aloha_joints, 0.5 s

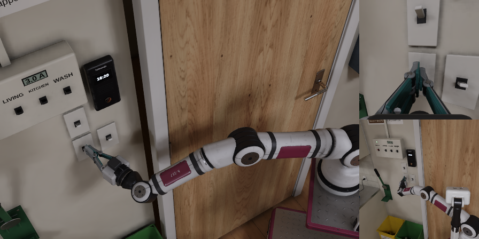R joints -25 69 5 48 -117 61 124, 1073 216 1172, 90 -42 6, -42 -91 0, 0. Torso joints 480. Camera 520 1027 2448, 18 -61 -77, -97 -24 -3
[-0.433, 1.205, 0.090, 0.842, -2.045, 1.059, 2.161, 0.00, 0.480]

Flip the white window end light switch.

[-0.415, 0.944, 0.287, 1.057, -1.672, 1.053, 1.858, 0.78, 0.480]
